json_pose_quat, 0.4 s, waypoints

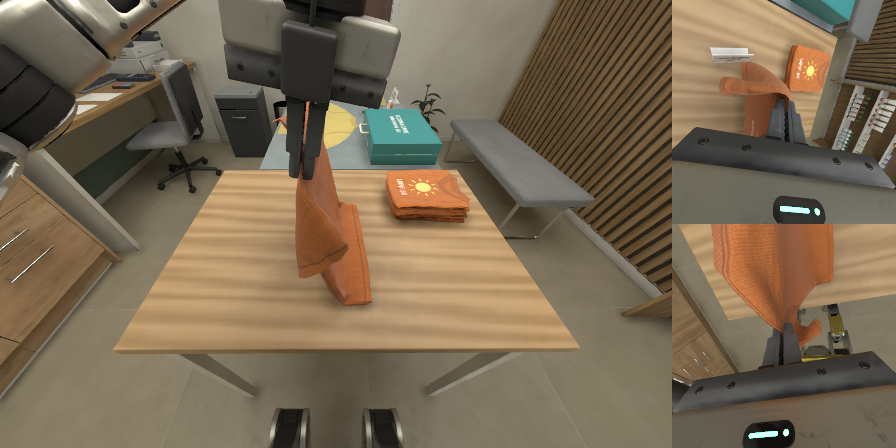R 327 36 329, 2 19 -98, 1 -98 -19, 3. L 593 41 327, 21 -49 -85, -6 -87 49, 3. Base. Head 0 46. Camera 121 0 453, 70 0 -72, 0 -100 0
{"right": {"position": [0.327, 0.036, 0.329], "rotation": [0.094, -0.996, -0.003, -0.008], "gripper": 0.003}, "left": {"position": [0.593, 0.041, 0.327], "rotation": [0.255, 0.961, 0.000, 0.108], "gripper": 0.003}, "base": [0.000, 0.000, 0.000], "head": [0.002, 0.799]}

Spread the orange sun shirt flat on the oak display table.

{"right": {"position": [0.327, 0.048, 0.321], "gripper": 0.000}, "left": {"position": [0.593, 0.053, 0.320], "rotation": [0.231, 0.967, 0.001, 0.109], "gripper": 0.000}, "base": [0.000, 0.000, -0.001], "head": [0.000, 0.796]}
